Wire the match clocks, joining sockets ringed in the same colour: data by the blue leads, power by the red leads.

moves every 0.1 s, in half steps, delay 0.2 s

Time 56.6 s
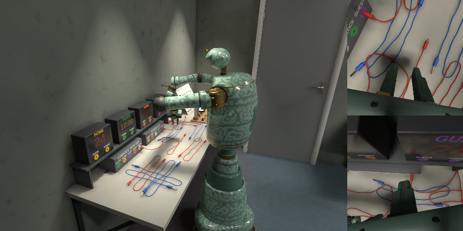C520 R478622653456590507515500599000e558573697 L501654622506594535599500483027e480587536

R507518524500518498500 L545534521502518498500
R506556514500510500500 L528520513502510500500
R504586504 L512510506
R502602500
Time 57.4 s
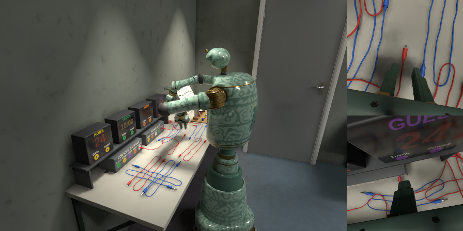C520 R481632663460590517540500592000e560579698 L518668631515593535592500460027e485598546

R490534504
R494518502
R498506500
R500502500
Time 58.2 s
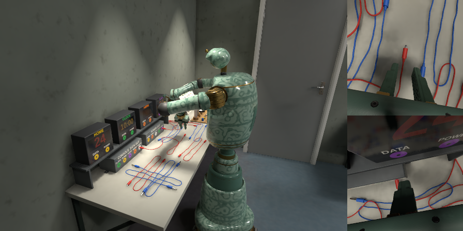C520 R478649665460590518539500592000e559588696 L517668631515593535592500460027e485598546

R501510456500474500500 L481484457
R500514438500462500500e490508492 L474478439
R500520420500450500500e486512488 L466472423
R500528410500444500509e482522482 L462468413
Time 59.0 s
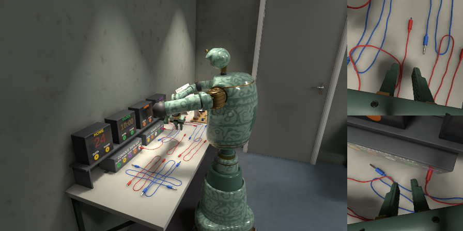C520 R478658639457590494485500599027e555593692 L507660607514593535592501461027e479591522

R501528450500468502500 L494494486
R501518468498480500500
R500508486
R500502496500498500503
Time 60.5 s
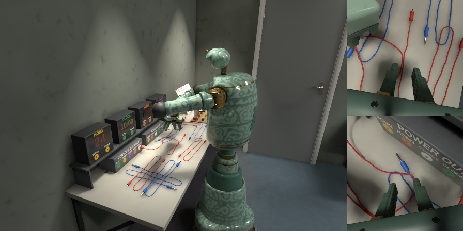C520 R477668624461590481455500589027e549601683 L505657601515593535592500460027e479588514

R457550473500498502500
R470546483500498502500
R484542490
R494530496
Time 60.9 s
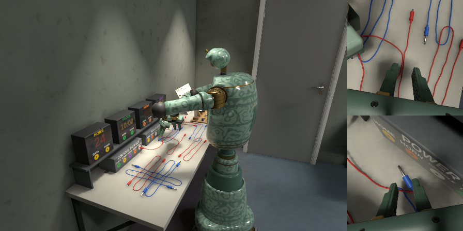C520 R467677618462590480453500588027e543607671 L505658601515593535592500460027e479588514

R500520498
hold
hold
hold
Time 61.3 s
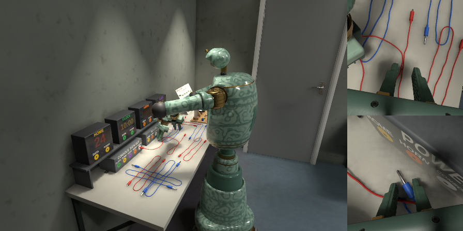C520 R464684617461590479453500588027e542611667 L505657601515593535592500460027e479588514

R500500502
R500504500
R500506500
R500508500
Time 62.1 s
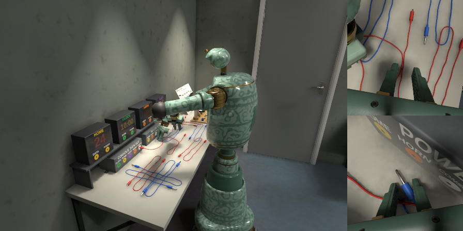C520 R465687617461590479453500588027e542612666 L505658601515593535592500460027e479588514

hold
hold
hold
hold
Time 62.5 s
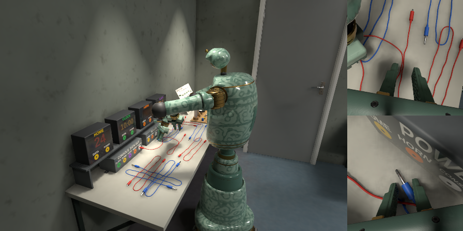C520 R465687617461590480453500588027e542612666 L505658601515593535592500460027e479588514

hold
R506498504498490500500
R512498508498482498497
R514500512500478498500
R512500510500480500500
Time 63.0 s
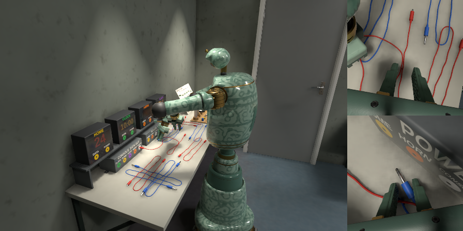C520 R465687617462590477449500586027e543612666 L505658601515593535592500460027e479588514

R508498506500488500500
hold
hold
R500500500
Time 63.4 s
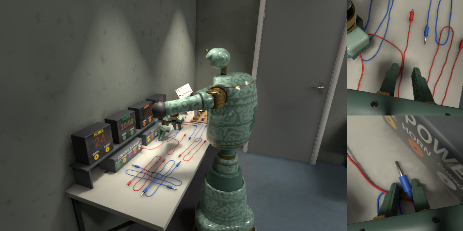C520 R467687619466590473439500579024e544612669 L505657601515593535592500460027e479588514

hold
hold
hold
R502500500500500500476
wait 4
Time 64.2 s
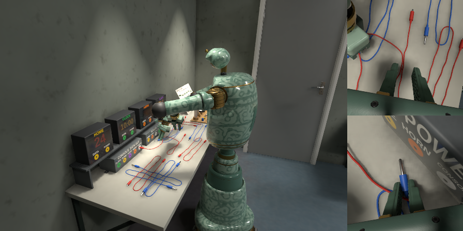C520 R467687619466590473439501579013e544612669 L505657601515593535592500460027e479588514

hold
R502498502
R504492502
R504488502
R504488502
R504488502
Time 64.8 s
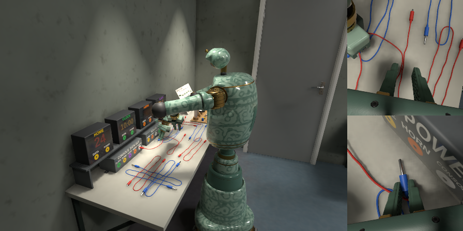C520 R468686620466590473439501579012e544612670 L505658601515593535592500460027e479588514

R504488502
R506488504
R506488502
R504488502
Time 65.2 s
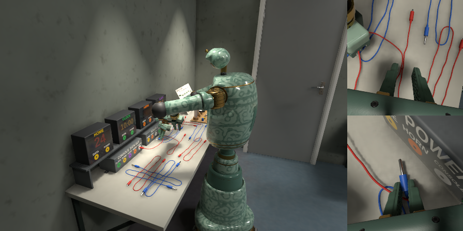C520 R468684620466590473439500579012e545610671 L505657601515593535592500460027e479588514

R504488504
R504488504
R504488502
R504488502
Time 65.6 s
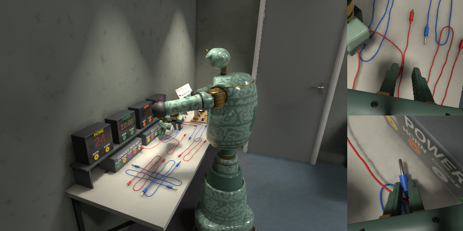C520 R469681621466590473439501579012e545609673 L505657601515593535592500460027e479588514

R506488502
R506490502
R504490504
R504488502
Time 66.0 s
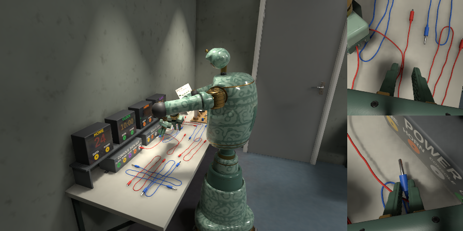C520 R470679621466590473439501579012e546608675 L505657601515593535592500460027e479588514

R504488502
R504488502
R504488502
R506488504
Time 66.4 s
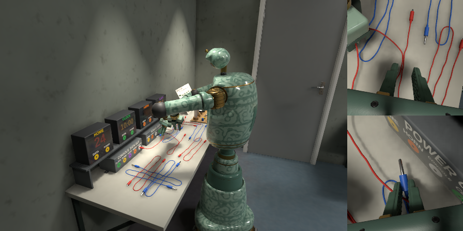C520 R471677622466590473439501579012e546607677 L505657601515593535592500460027e479588514

R504490504
hold
hold
hold
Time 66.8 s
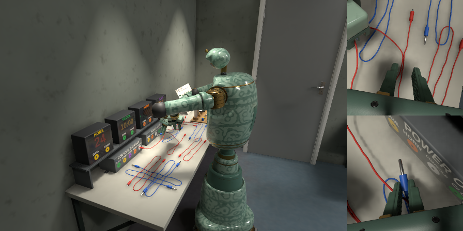C520 R472675623466590473439501579012e547605678 L505657601515593535592500460027e479588514

hold
R502496500496500504500
R504490502492502510500
R504482506488506518500
R504476508481510528500
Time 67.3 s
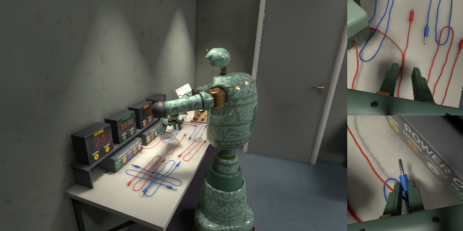C520 R472674623465589472439501579012e547606679 L505657601515593535592500460027e479588514

R504472508475512535500
R506466510473512539500
R506462510475514543500
R506462510475514543500
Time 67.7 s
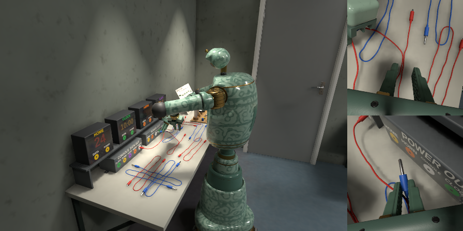C520 R472670624448577464444501583012e557610686 L505657601515593535592500460027e479588514

R506466510477512539500
R504472510481510536500
R504480506487508526500
R502488504492506516500
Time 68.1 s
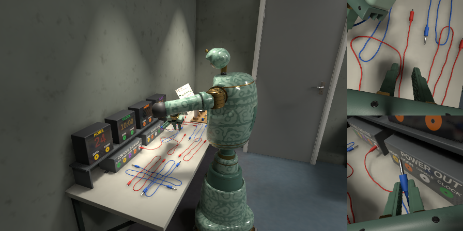C520 R474662626425551458452501588012e574621690 L505657601515593535592500460027e479588514

R500494502496504508500
hold
R502500500
hold
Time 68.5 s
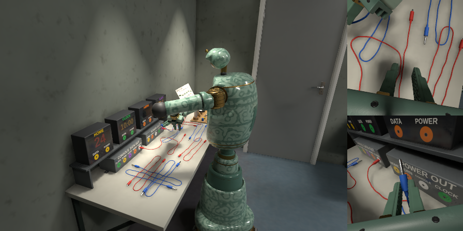C520 R474660628417538458455501589012e581628687 L505657601515593535592500460027e479588514

hold
hold
R502496504502502498500
R504492510502506496500
R506486518504512490500 L502498500
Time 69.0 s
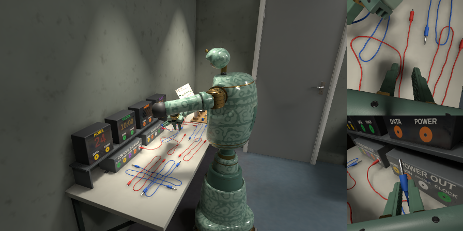C520 R474660628417538459456501590012e582628687 L505657601515593535592500460027e479588514

R505480526506518484500
R505476532509524480500
R507474536509526478500
R509472538507528478500
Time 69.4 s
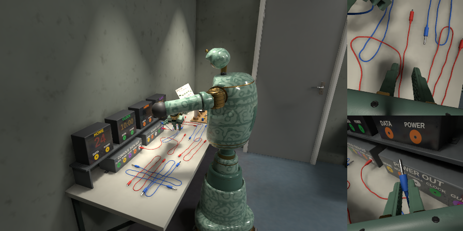C520 R475657631417545467463501593012e582628688 L505657601515593535592500460027e479588514

R509472540507528476500 L502500502
R511474538505528476500 L506504510
R513476538503528476500e472480505 L509508520
R517482536503528476500 L519514541
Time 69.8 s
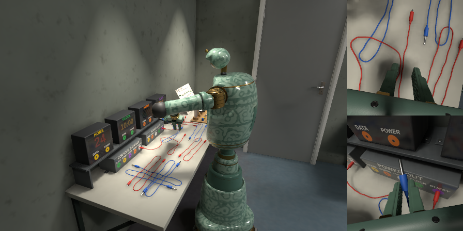C520 R477651641422561488485500599012e580626688 L505657601515593535592500460027e479588514

R519484535501528474500 L528520559
R521486535499528474500 L534526575
R521488535499528476500 L536530585
R521490533497528476500 L536528581
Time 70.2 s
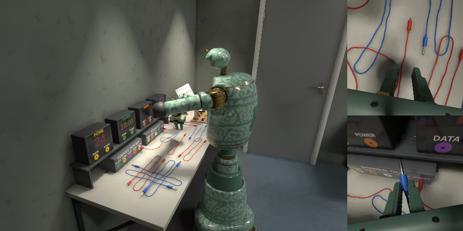C520 R481647648433574504506501600012e575622689 L509661612515593534592500460027e479591524

R519488533495528476500 L532522569
R517488532495526476500 L523516549
R509490532495524478500 L513510530
R495498530494520484500 L508504514
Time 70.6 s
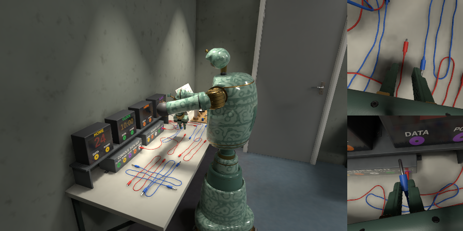C520 R485644656449585513526501596012e570619689 L517667628515593534592500460027e483597542

R483506528496514488500
R475514523498508494500
R474518517500504498500
R480518511
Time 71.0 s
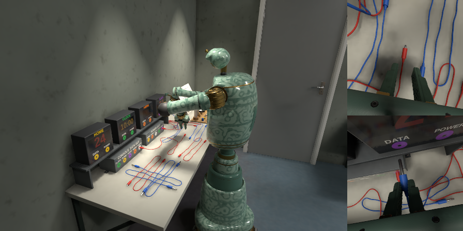C520 R483645662461591516539500592012e565615689 L518668631515593535592500460027e485598546

R490512506
R496506500
hold
hold
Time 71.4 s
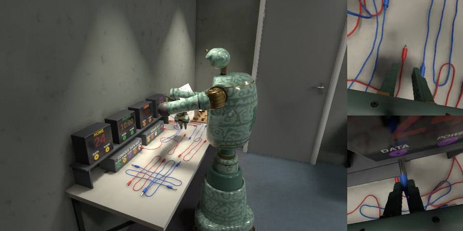C520 R479648664462591516540500592012e563616687 L518668631515593535592500460027e485598546

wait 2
R498498502500500502500
R494500504
R492500506
R492498504
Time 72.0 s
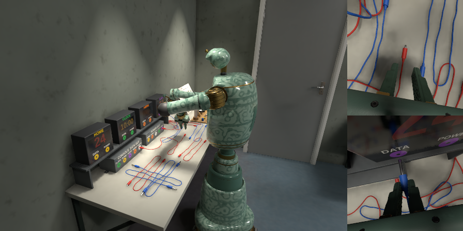C520 R479648665461591517540500592012e563616687 L518668630515593535592500460027e485598546

R492498504
R490498504
R490498504
R490498506
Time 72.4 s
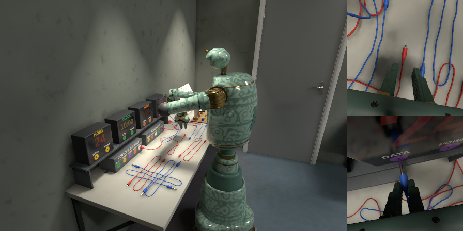C520 R477649666461591516540500592012e563616687 L518668630515593535592500460027e485598546

R490500506
R490500506
R492500504
R490500506
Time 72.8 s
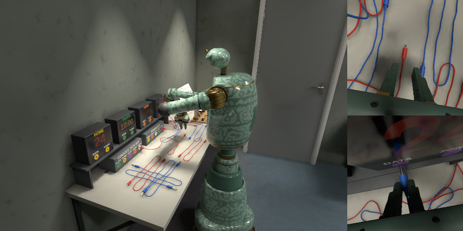C520 R474648666461591516539501592012e561615686 L518668630515593535592500460027e485598546

R488500508
R486500508
R488500506
R486500508
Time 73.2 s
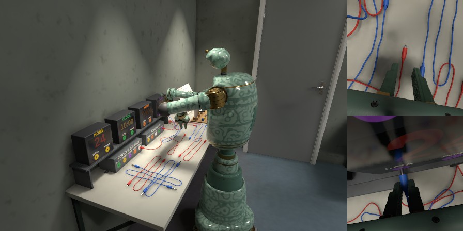C520 R473648667461591516539501592012e560615685 L518668630515593535592500460027e485598546

R482500510
R480500509
R484502510
R484500510
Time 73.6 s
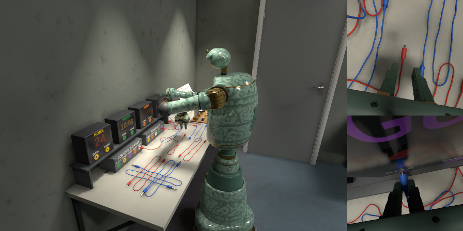C520 R471648668462591516540501592012e559614684 L518668630515593535592500460027e485598546

R484500510
R480500511
R476500513
hold
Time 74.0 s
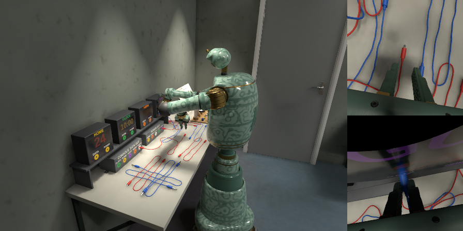C520 R470648668462591516539501592012e557614683 L518668630514593535592501460027e485598546

R482500512
R486500510
R490500508
R492500506
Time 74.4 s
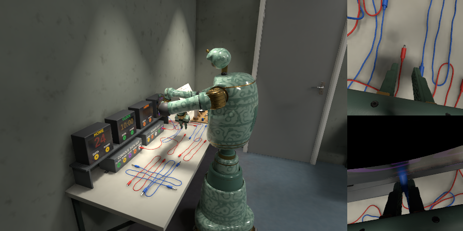C520 R470648668463592515540501592012e556613683 L518668630514593535592501460027e485598546

R496500504
R498500502
R502500500
R504500500
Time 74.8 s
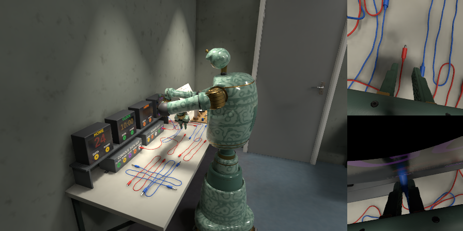C520 R470648668462591516540501592012e557614683 L518668630515593535592500460027e485598546

hold
hold
R502500500500500500514 L504510506
L506524516500498500500
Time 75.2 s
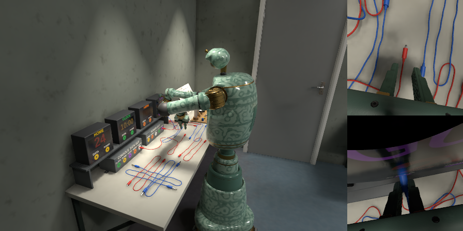C520 R470648668461591516540501592012e558614684 L517668630515593535592500460027e485598546

R502498498 L511542528500496500500
R502494498 L513558534500494500500
R508484496 L513562530
R514472494 L509556520500496502500
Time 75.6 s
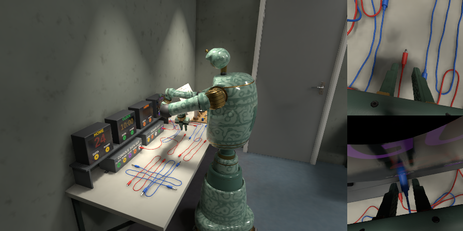C520 R470648668461591516540501592026e558614684 L519675635514593535593500462027e487602549

R518464490 L506540510
R518462490 L502526504
R514468492 L500512500
R510478496
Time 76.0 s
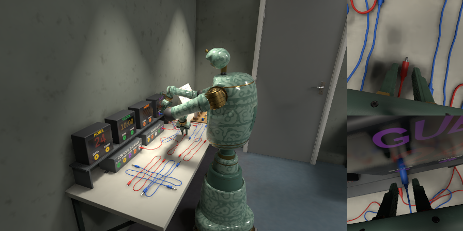C520 R473642667461591516540501592026e559613686 L521686639513593535593500464027e493609554

R506490498
R502496498
hold
hold
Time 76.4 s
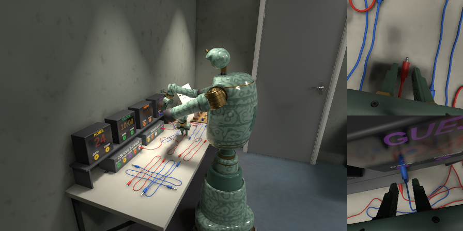C520 R475638666461591516540501592026e559611687 L521687639513593535593500464027e494610554

L500506500
L502512500
L502510498
L500502498500500500474
hold
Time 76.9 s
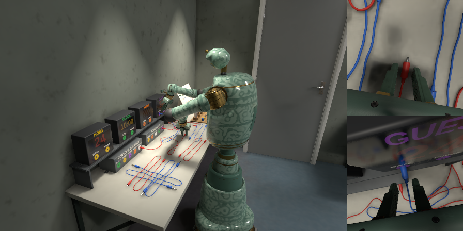C520 R475638666461591516540501592026e559611687 L521688639513593535593500464027e494611554

hold
L500502500
L500500500
L500494500
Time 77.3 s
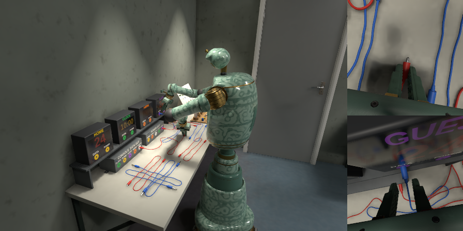C520 R475638666461591516540501592026e559611687 L521688639513593535593500464011e494611554

L500486500
L496470498500496500500
L492458496500492500500
L480448495500482500500
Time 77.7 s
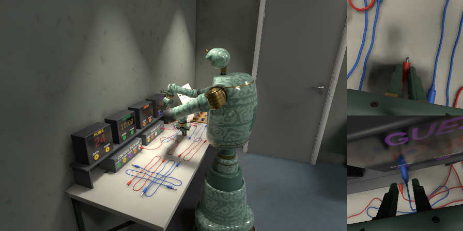C520 R475639666461591516540501592026e559611687 L521687639513593535593500464011e494611554

L466444493500468500500
L452444487500456500500
L444446485500448500500e475458479
L438448484500444500500e478458481
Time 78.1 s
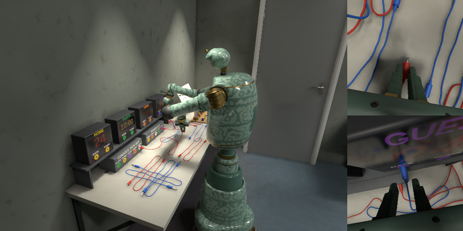C520 R475638666461591516540501592026e559611687 L517678638509593536597501474011e489604552

L438454482500444500500e482464482
L441468480500444500500
L443486478500442500500
L447504479500442500500
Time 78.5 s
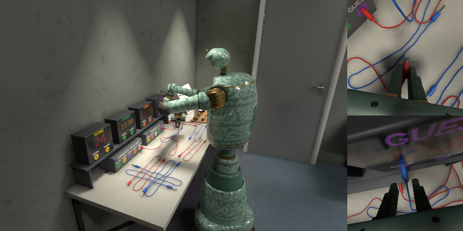C520 R475638666461591516540501592026e559611687 L503666634493593537598500518011e485596547

L449518479500442500500
L449528477500442500500
L451530477500444500500
L449528479500446500500
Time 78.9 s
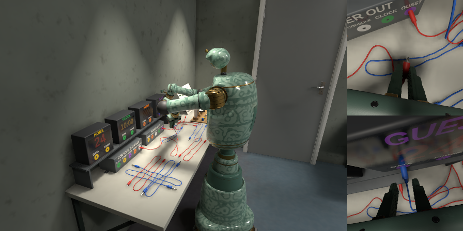C520 R475639666461591516540501592026e559611687 L491666629479593531582500557011e484595545

L448526483500450500500
L446526493500460502500
L448526501500472502500
L456524509500484500500
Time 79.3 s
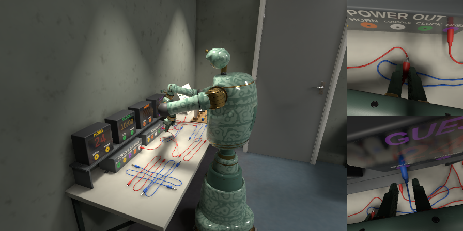C520 R475638666461591516540501592026e559611687 L480672625469593520553500585011e485599546

L464522511
L478518509
L490512504
L496506502
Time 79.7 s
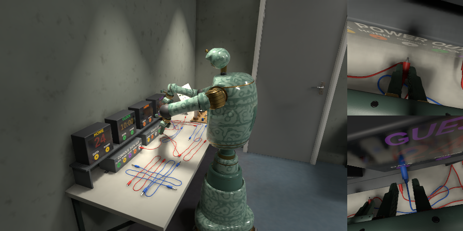C520 R475638666461591516540501592026e559611687 L470678626466593515540500591011e487602549

Le500494504
hold
hold
hold
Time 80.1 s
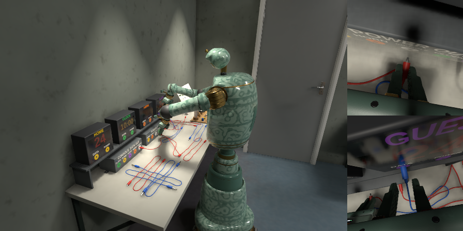C520 R475638666461591516540501592026e559611687 L469680626466593515541500591011e488603550

hold
L500498500500498500500
L498496502
L494496504
L492498504
